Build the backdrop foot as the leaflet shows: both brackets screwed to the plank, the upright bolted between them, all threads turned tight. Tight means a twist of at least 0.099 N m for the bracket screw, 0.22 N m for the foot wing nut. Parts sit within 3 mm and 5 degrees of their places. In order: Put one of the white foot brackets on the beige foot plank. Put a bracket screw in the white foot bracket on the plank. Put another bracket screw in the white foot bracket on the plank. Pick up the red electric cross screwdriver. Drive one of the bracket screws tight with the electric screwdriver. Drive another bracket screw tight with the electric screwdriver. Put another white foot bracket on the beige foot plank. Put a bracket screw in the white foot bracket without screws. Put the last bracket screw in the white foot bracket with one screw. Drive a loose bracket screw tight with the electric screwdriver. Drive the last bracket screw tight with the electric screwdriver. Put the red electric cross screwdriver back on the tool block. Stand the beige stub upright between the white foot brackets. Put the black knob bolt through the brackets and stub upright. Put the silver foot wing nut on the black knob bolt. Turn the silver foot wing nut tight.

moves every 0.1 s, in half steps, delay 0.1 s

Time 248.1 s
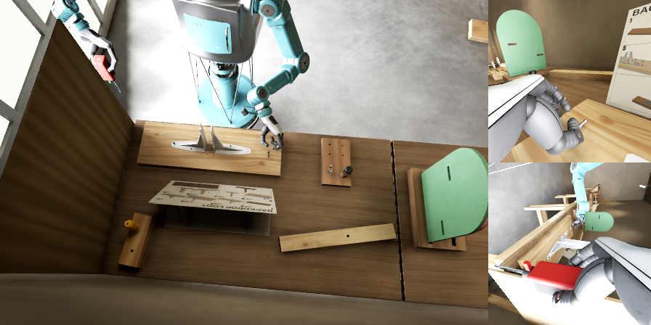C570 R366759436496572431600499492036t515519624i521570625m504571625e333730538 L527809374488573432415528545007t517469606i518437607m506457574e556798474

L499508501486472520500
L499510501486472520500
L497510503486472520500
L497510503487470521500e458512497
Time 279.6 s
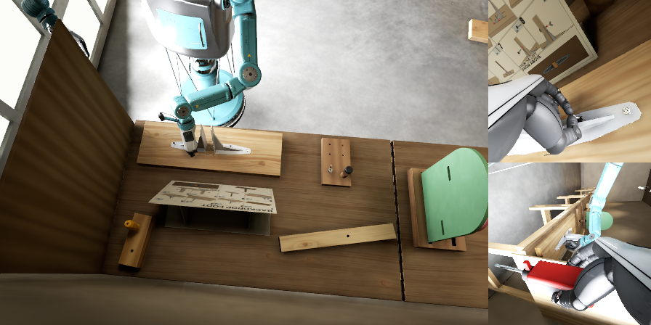C570 R339759441496572431600498493036t516519625i522569625m504570625e305730543 L446810376499599517472483595000t518464606i519445608m507455566e502762429

hold
hold
hold
hold
L497502500
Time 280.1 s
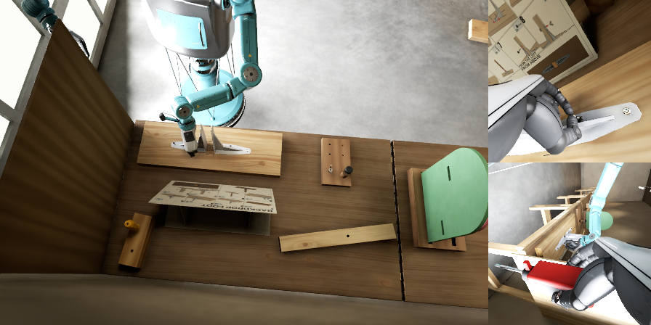C570 R339759441496572431600499493036t516519625i522569625m504571625e305730543 L446810375498598517473483595000t518464606i519445608m507455566e503762429

hold
L500502500
L500504500
hold
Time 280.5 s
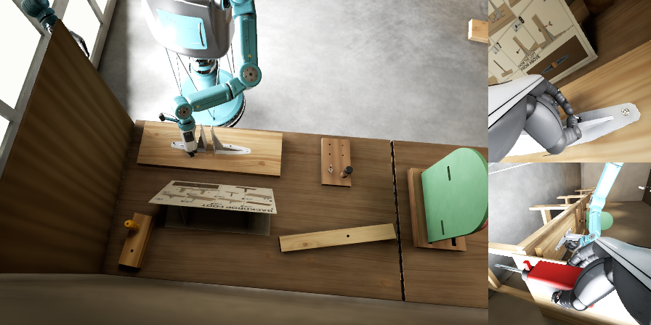C570 R339759441496572431600499493036t516519625i522569625m504570625e305730543 L446810375499598517473483595000t518464607i519445608m507455566e502762429

hold
hold
L500502500
hold
L499504501
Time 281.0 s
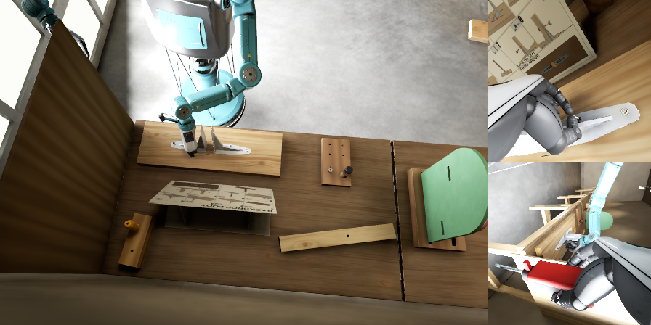C570 R339759441496572431600499493036t516519625i522569625m504571625e305730543 L446811375499598517473483595000t518464607i519445608m507455566e502762429

hold
L497504500
hold
L499504501t501496498i500503498
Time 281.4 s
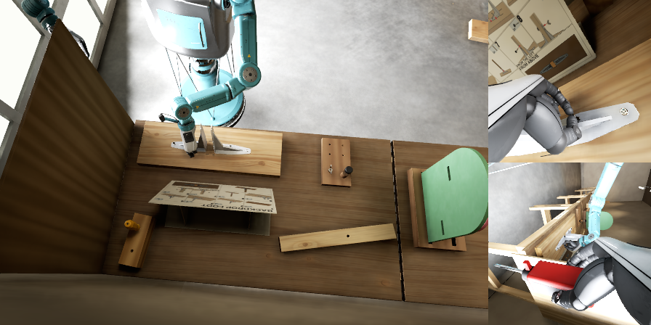C570 R339759441496572431600499493036t516519625i522569625m504571625e305730543 L445811375498598517473483595000t518464606i519445608m507455566e502762429

Li500504498
Lt502495498m500500499
Li501505497m500500498
Lt501495498i501504498
